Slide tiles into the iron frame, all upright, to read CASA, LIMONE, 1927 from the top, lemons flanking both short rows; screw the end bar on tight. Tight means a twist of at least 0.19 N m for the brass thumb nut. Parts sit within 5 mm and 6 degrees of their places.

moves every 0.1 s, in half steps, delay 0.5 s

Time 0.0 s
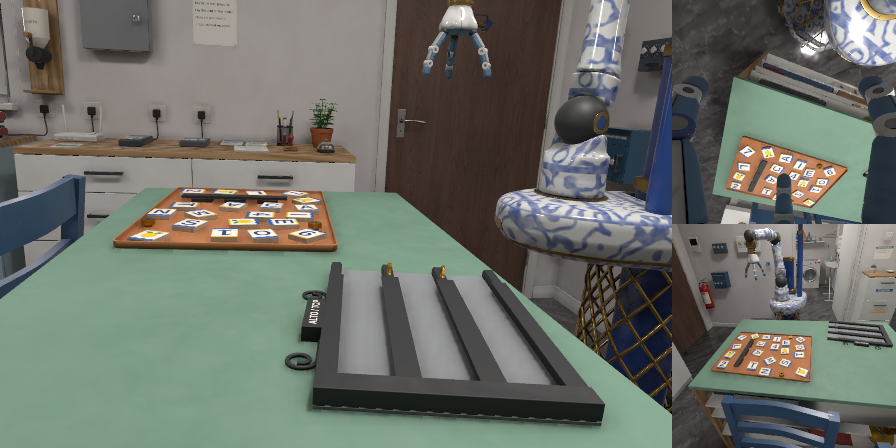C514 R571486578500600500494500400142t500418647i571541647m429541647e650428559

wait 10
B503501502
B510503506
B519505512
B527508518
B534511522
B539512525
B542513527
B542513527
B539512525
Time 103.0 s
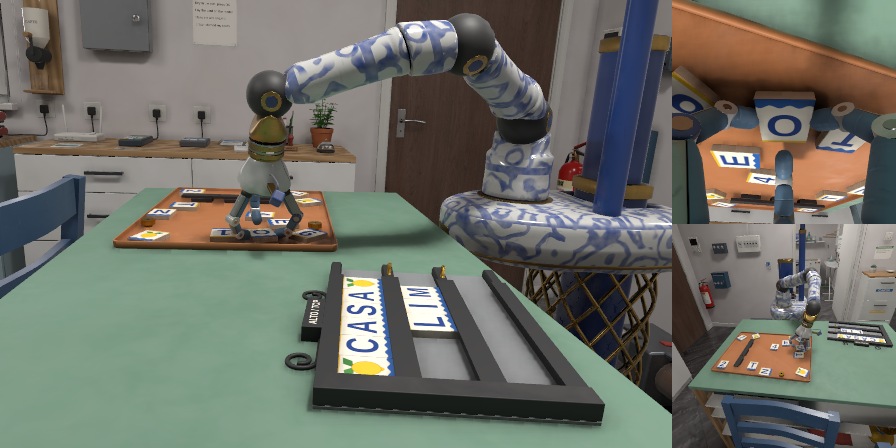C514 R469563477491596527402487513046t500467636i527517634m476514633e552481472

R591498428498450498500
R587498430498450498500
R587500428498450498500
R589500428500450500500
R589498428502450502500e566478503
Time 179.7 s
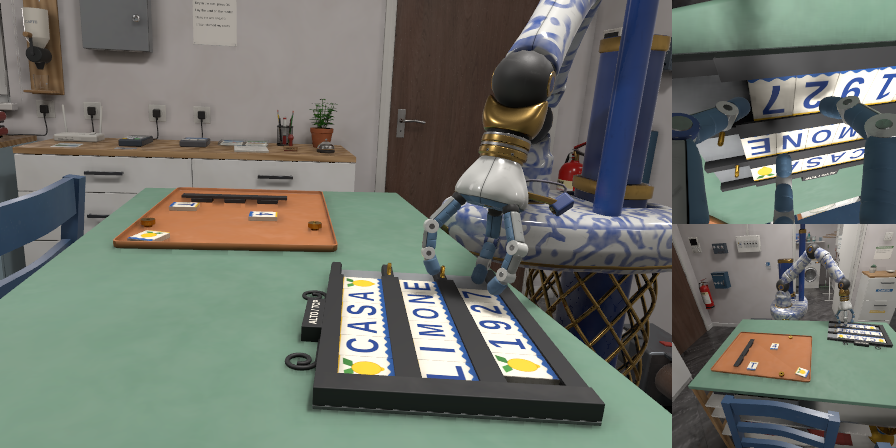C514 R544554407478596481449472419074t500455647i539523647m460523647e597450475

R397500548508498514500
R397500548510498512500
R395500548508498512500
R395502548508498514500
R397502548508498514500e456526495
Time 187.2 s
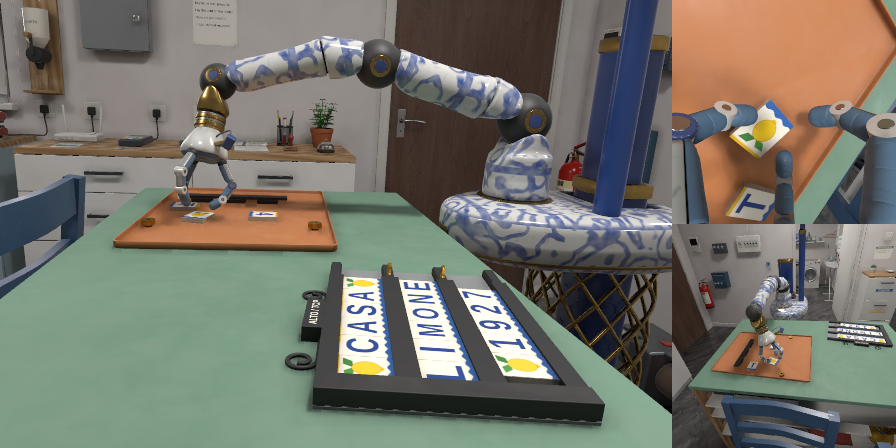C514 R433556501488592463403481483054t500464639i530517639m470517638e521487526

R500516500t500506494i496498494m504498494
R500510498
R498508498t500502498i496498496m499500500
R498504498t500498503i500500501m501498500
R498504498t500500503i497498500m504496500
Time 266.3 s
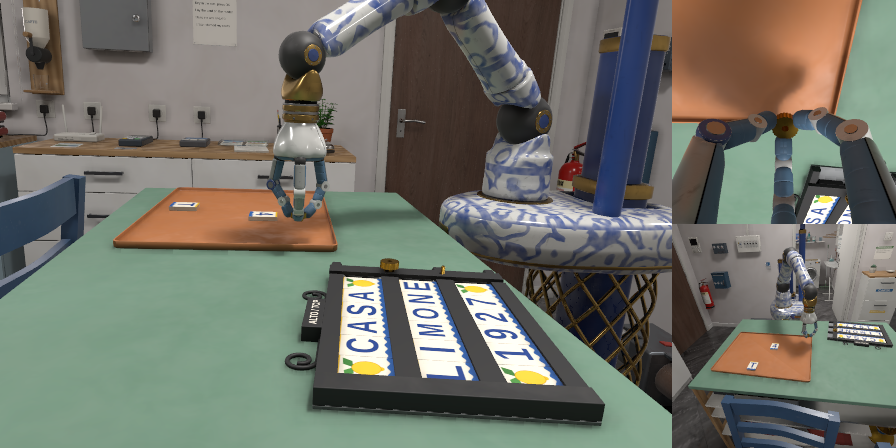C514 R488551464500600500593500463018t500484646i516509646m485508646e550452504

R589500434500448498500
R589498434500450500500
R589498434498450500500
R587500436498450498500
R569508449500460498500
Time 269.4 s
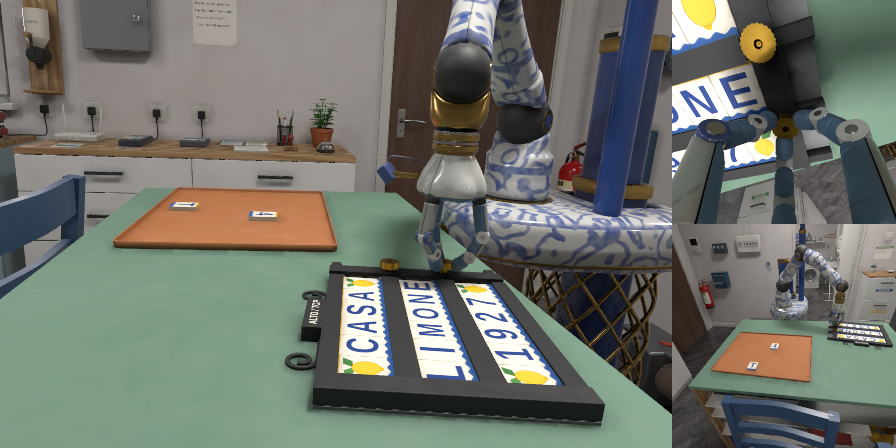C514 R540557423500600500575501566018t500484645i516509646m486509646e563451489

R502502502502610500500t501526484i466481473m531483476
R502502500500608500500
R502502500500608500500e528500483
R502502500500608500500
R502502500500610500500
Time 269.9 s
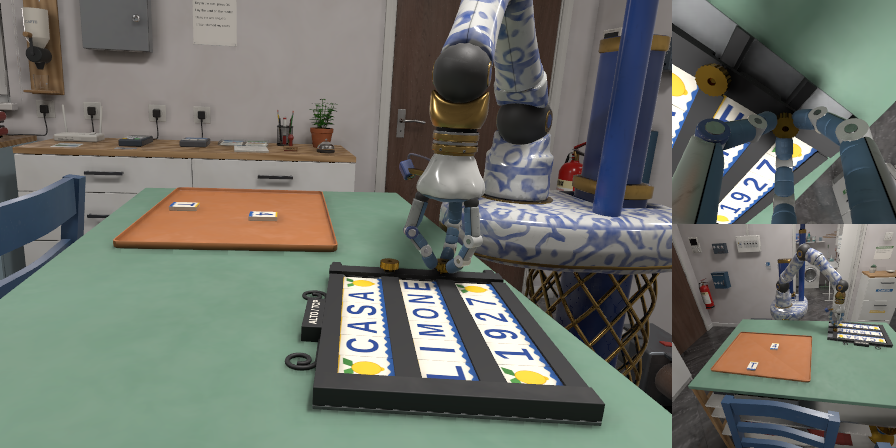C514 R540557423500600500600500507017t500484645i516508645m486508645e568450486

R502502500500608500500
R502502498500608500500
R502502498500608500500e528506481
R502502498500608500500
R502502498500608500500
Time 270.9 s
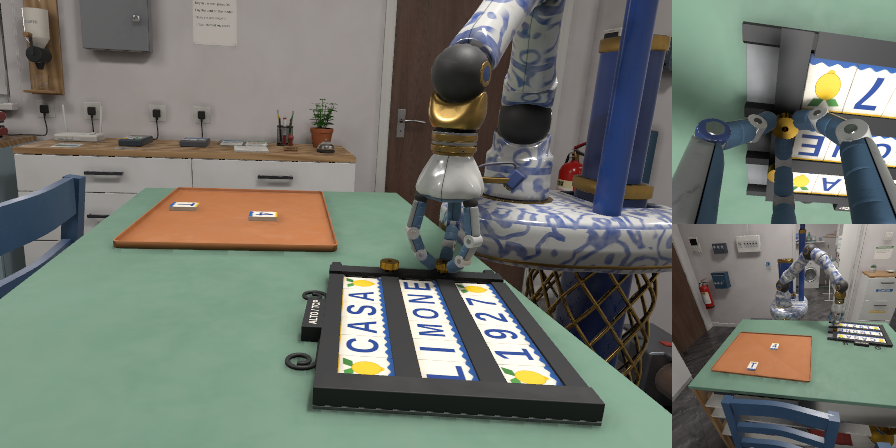C514 R540557424500600500448500415017t500484645i516508645m486508645e582450478

R498502498500610502500
R498502498500608502500
R496502498500608500500e528520479
R496502498500608500500
R496502498500610502500
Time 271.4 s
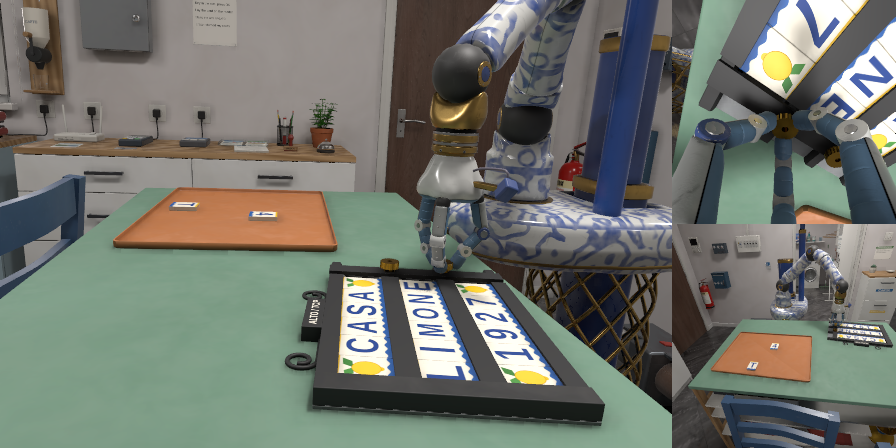C514 R540557424500600500400500502017t500484645i515509645m486507645e589453474

R496502500500610502500
R496502500502606500500t501520489i474485481m525488484
R496502502502588500500t500507497i490494495m509496496
R496502502500564502500t500499500i500500501m499500500
R496500502500532500500t500499500i501500500m499500500
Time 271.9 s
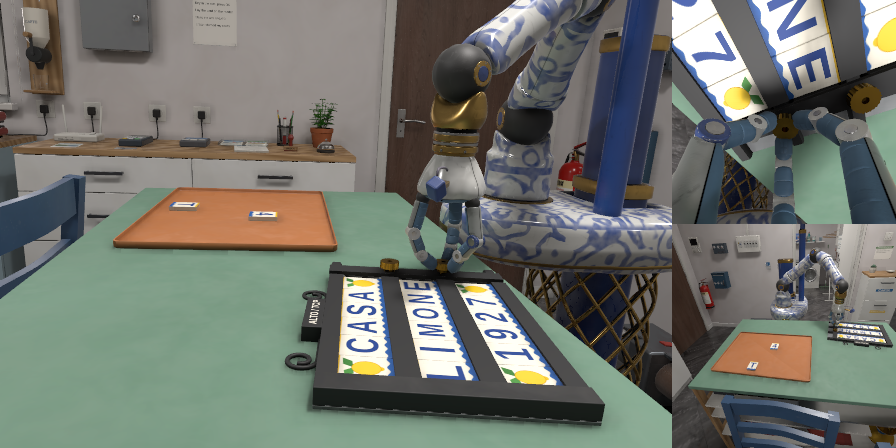C514 R540557423500600500451500587017t500484645i515509645m486508645e597457469

R496498502500500500500t500499500i502501500m499501500
R498498502500470500500t500499499m499501499
R500496502500446500500t500496500i504502500m497503500e494492506
R498498500500418500500t500493500m496504499
R500498500500396500500t500494501i504502501m496504500
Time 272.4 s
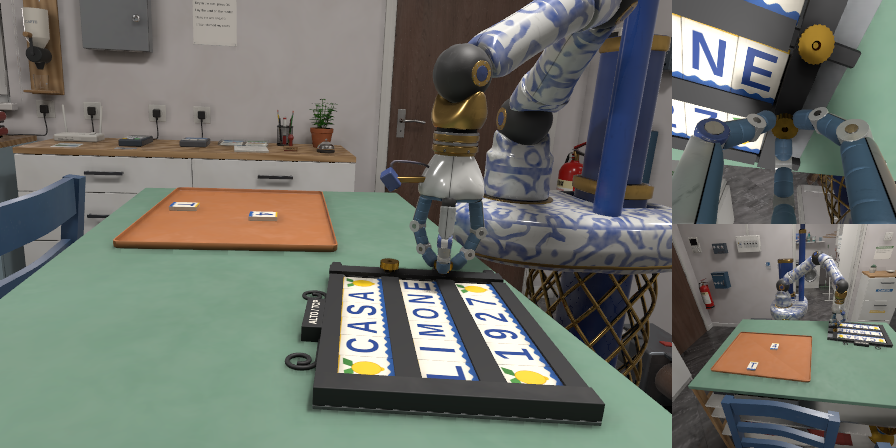C514 R540557423500600500528500596020t500482646i516509646m484509646e602461466

R500498500500386500500t500497501m497502501
R500500500500386500500
R500500500500386500500i501501500e476484516
R500498500500384498500
R502498500500384498500
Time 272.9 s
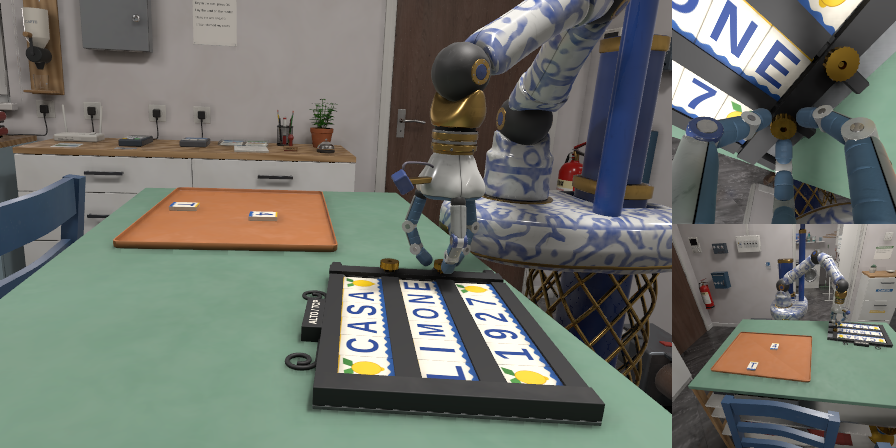C514 R540556423500600500479500598031t500477646i520511646m480512646e600459467

R500500500500384498500
R500500502500384498500e476490516
R500498500498384498500
R500500500498386500500
R500500500500386500500
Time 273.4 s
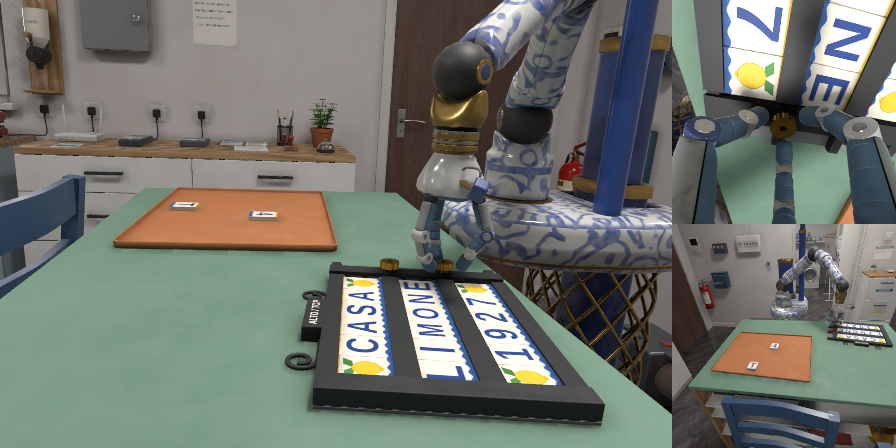C514 R540556423500600500403500526035t500475646i522513646m477513647e592454472

R500498500500386500500
R500498500500386498500
R500500500500384498500e478498514
R500500500500384500500
R502498500500386500500
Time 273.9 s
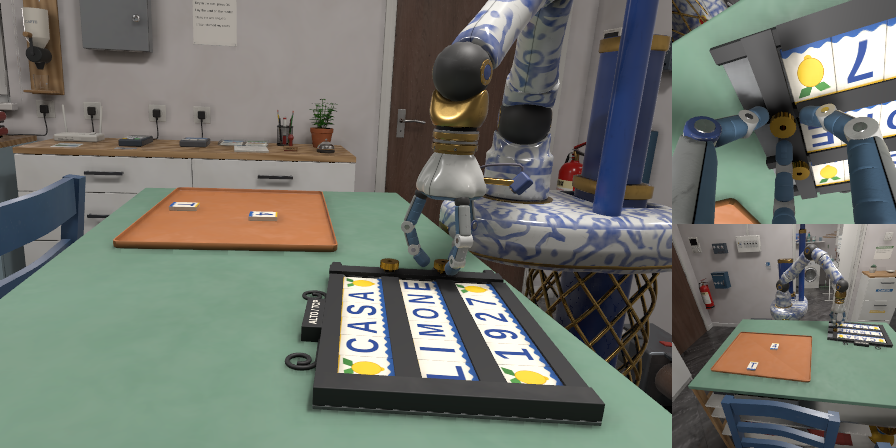C514 R540556423500600500426500433035t500475646i522513646m477513647e585451477

R500498500500386500500
R500500500500386500500
R500500500500384498500
R500500502500384498500e476500514
R500500500500384500500
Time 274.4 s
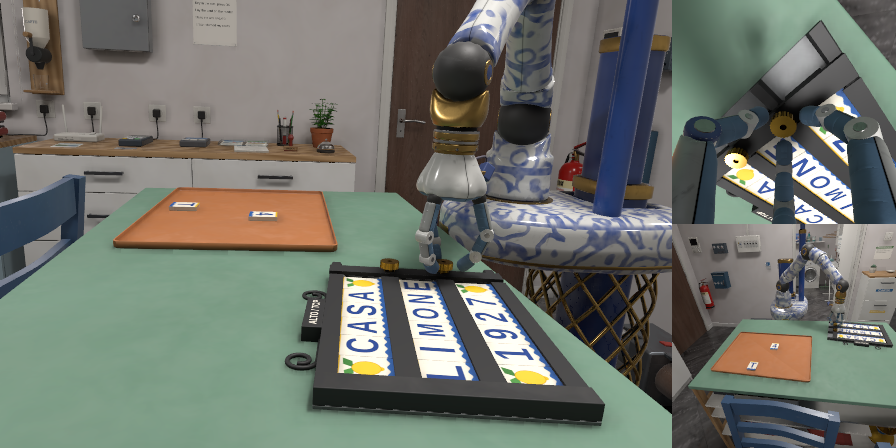C514 R540556423500600500537500407035t500475646i522513646m477513647e578450481

R502500500498386500500
R500500500498390498500t500502500i498499500m502499499
R498498500500410500500t500505499i494496498m507496497
R500498500500438500500t500501500i499499500m502499500
R502500502500468500500t500505498i493496497m507496497
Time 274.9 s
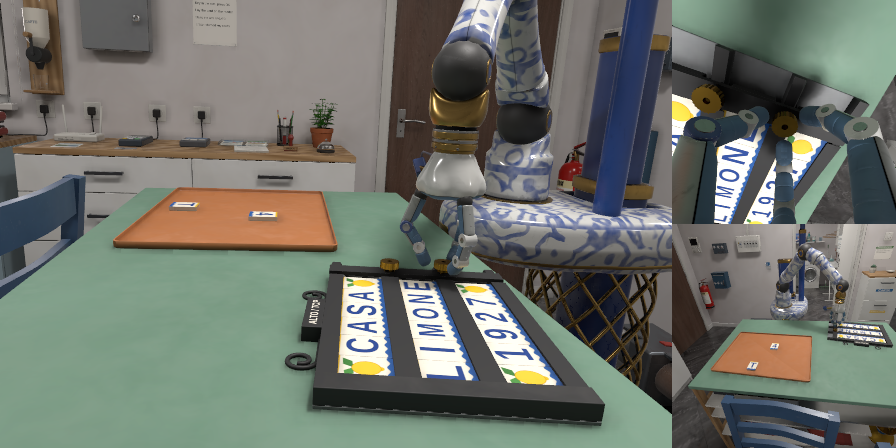C514 R540556423500600500598500480035t500475646i522513646m477513647e570449485

Rt500498501i501501501m498501501
R500500500
Rt500497501i503502502
Rt500502500i499500501m500500501
R500500502t500505500i496498500m503498500
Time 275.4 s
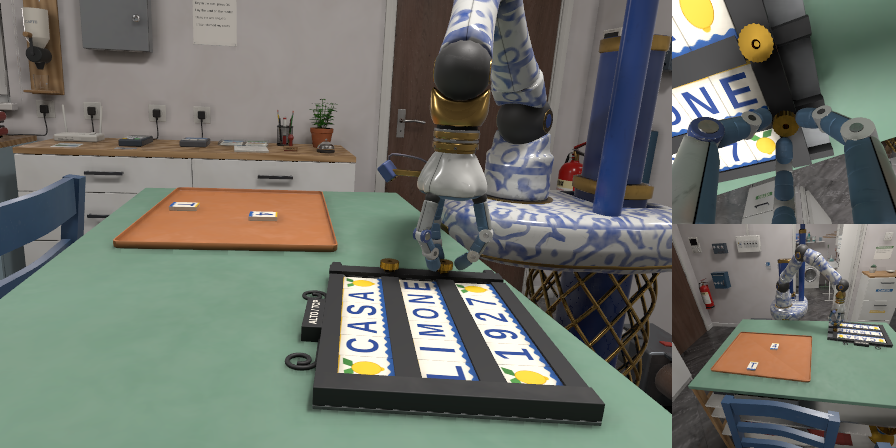C514 R540556423500600500574500567028t500478646i519511646m481511646e564450488

R498502502i495497500
R498502502500504500500t500505500i496497500m504498500
R500500500500506500500t500501500i499499500m500499500
R500500500500514500500t500511494i485491491m514492492
R500500500500528500500t500521488i473484480m526485482
R500500500500560500500i473485481e520496490
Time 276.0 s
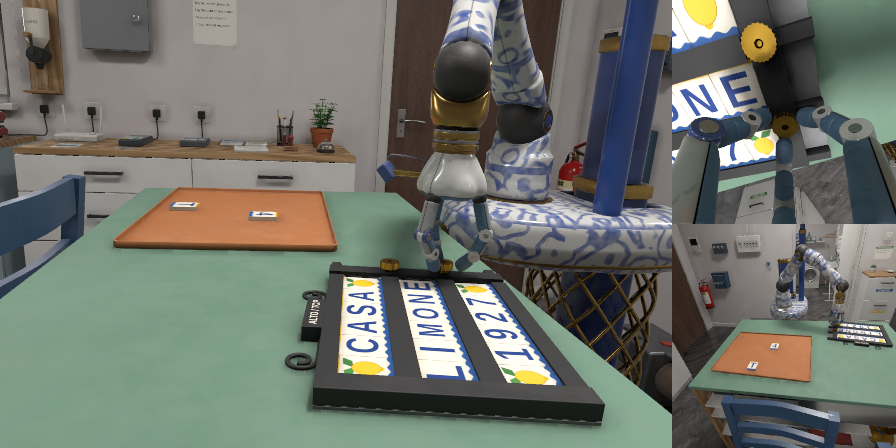C514 R540556424500600500573500568027t500479646i519511647m481511646e563450489

R500498500500592500500t500521488i472484480m526483482
R500498500500606500500t500525484i469482475m529481477
R498498500500608500500t500527482i467481472m531480474
R498498500500608502500t500527483
R500498500502608502500t500527483i466480472m531479474
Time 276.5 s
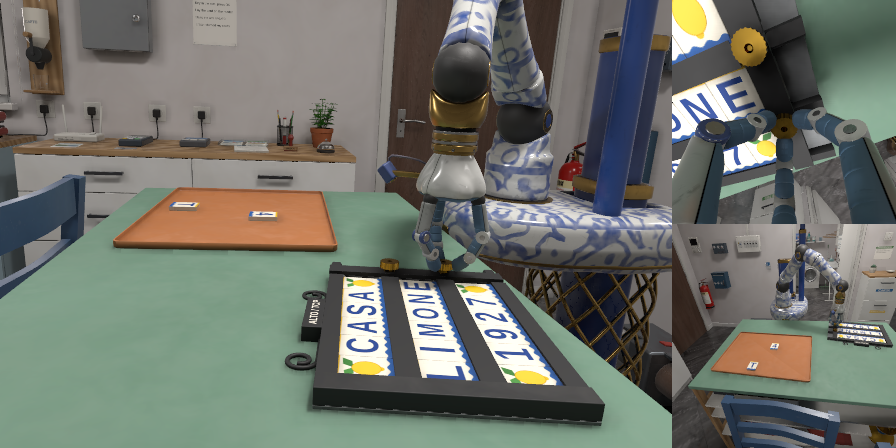C514 R540556424500600500579500561020t500483646i515509646m484510646e564450488

R500498500502608500500t500527482i465479470m532477472e530500483
R498498500500608500500
R498498500500610500500
R498498500500610500500
R498498500500608502500
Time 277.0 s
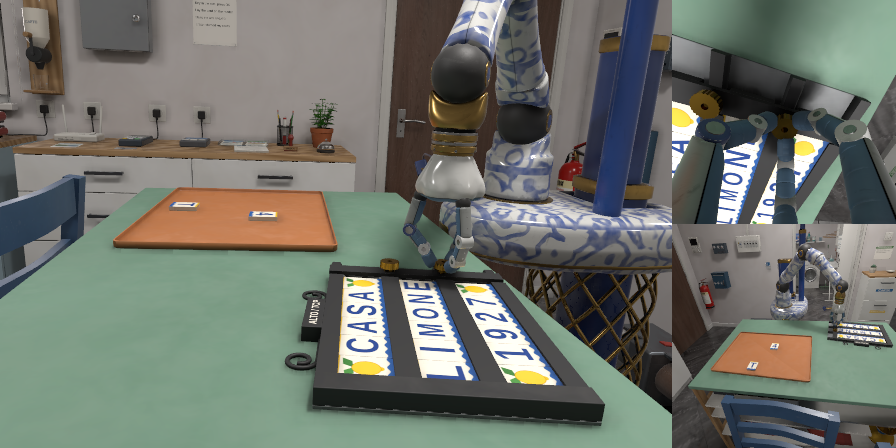C514 R540557424500600500597500476018t500484645i514509645m486511645e571449485

R498498500500608502500
R498498500500608500500e530506483
R498498502500610500500t500528482m530477473
R498498502502610502500
R498498502502608500500
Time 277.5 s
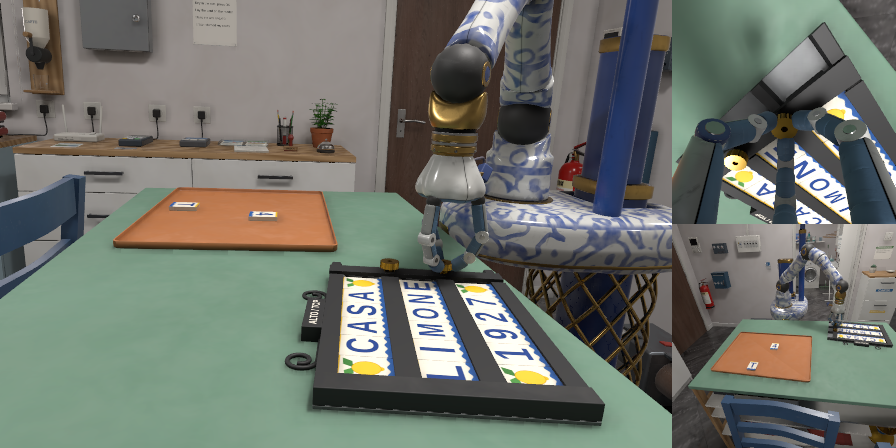C514 R540557424500600500518500402017t500484645i515508645m487510645e578450481

R498498502500608500500
R498498502500608502500
R498498502502608502500e530512481
R498498502500610500500i466481471
R498498502500608502500
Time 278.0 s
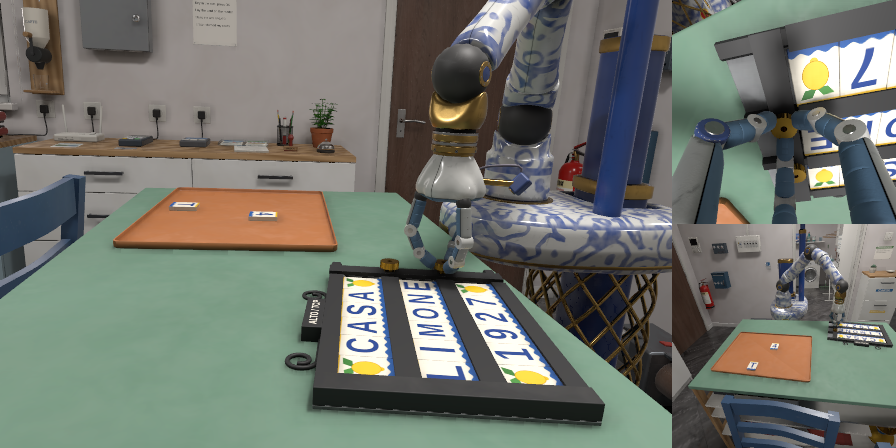C514 R540557424500600500431500427017t500483645i515508645m486509645e585451476

R498498502502608502500
R498498502502610500500e528518481
R498498502500608500500i468480472
R500498502500606502500
R500498502502606502500t500522487i476483481m526484481
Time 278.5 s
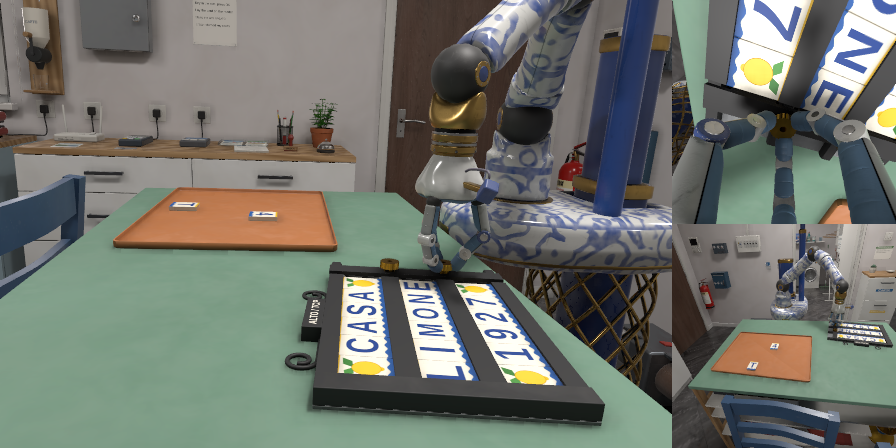C514 R540557423500600500405501532017t500483645i513508645m485508645e592454472

R498498502502588500500t500508496i491494495m510494495
R498498500500564500500t500499500i501500500m500500501e516516488
R498498500500532500500t500499500i501501500m499500500
R500498500500500502500t500498500i501501500m500500499
R500498500500470500500t500498500i501501500m499500499
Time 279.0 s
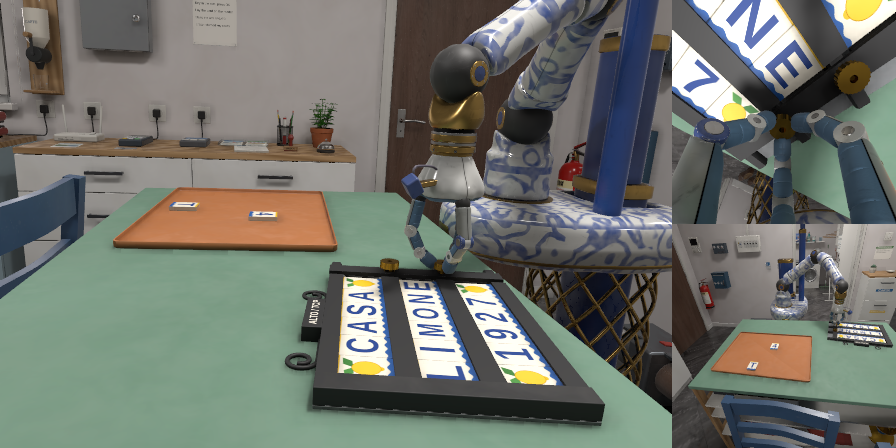C514 R540557424500600500480500598017t500483645i512509645m484507645e599459467

R500498500500446500500t500496500i503501500m498501499
R500500500500418500500
R500500502500396500500t500499500
R500498500500386500500t500499500i504501500m499501500e478482518
R500498500500384500500t500498501m499502501
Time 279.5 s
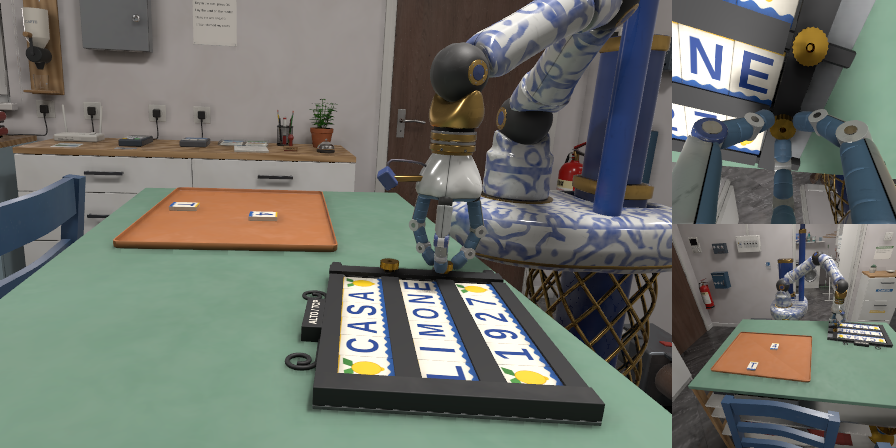C514 R540556424500600500526500596023t500481646i514511646m481509646e602461465

R500500500500384498500i504501501
R500500502500386498500
R500500500500386500500
R502498500500384500500t500499500i501500500e478488516
R500498500500386498500
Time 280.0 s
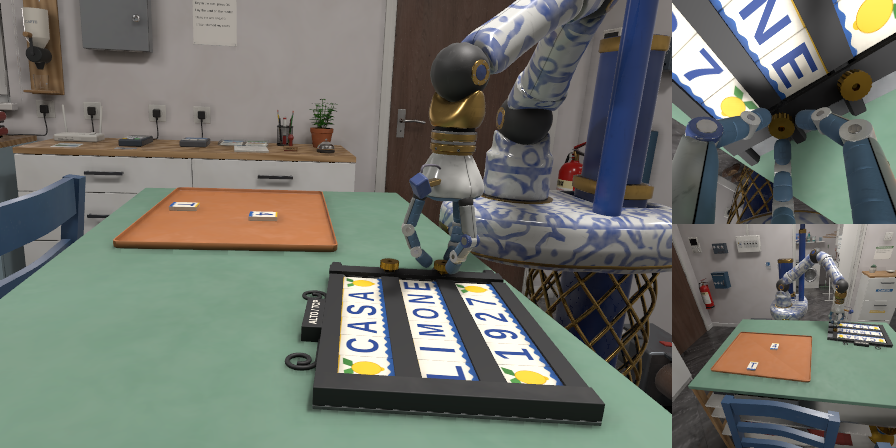C514 R540556424500600500458500591028t500477646i517512646m479510645e597457469

R500498500500384498500m499501500
R500500500500386498500
R500500500498386498500
R500498500498386498500e478492514
R500498502500384500500
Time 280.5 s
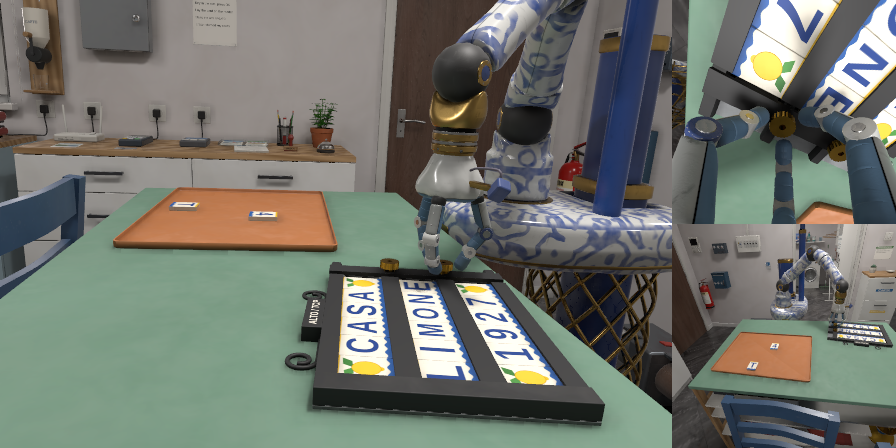C514 R540556424499600500400499492033t500475647i521512647m479512646e590453474

R502500500500386500500
R500500500500386500500
R500498500500386500500
R500498500500384500500
R500500500500386498500
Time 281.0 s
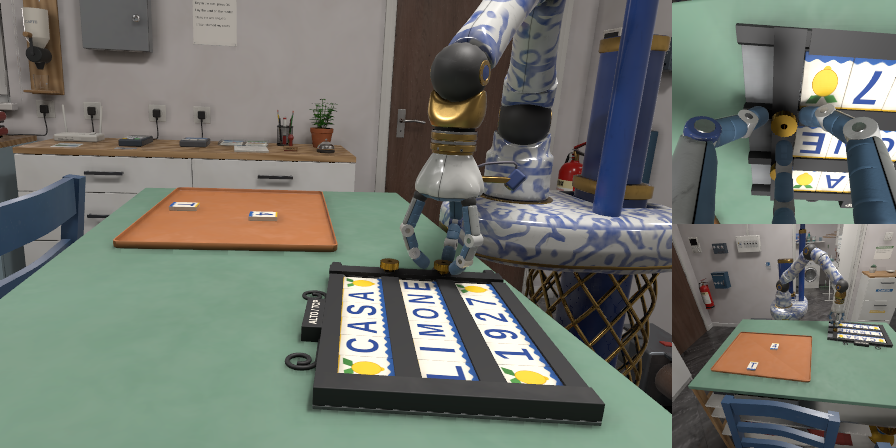C514 R539556424500600500462500407035t500475647i521512646m478513646e582450478

R500500500500386498500e478502514
R500500500500386500500
R502500500500386500500
R500500500498384500500
R500498500498388500500t500502500i499499500m502499500
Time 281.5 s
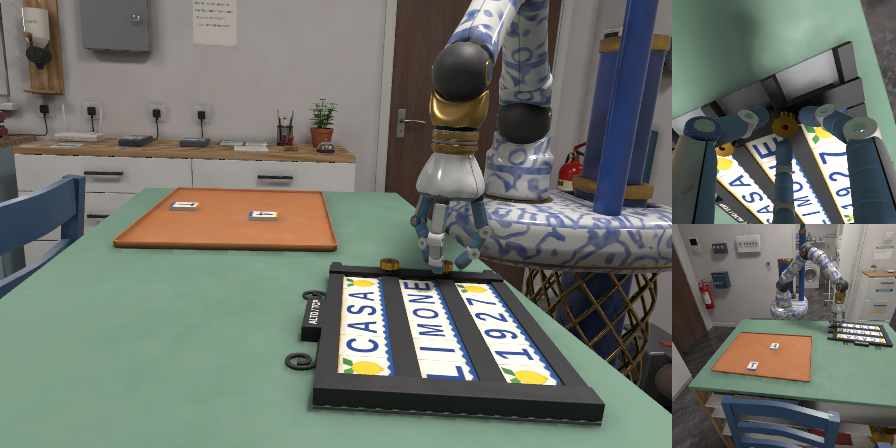C514 R540556424500600500565500424035t500475647i522512646m478513646e574449483

R500498502500410500500t500503499i496498499m504498499
R500500500500438500500t500510496i487493494m512493495e490502506
R500500500500468500500t500502499i498499499m502499499
Rt500498501i503502501m498501501
Ri505503503m495503503
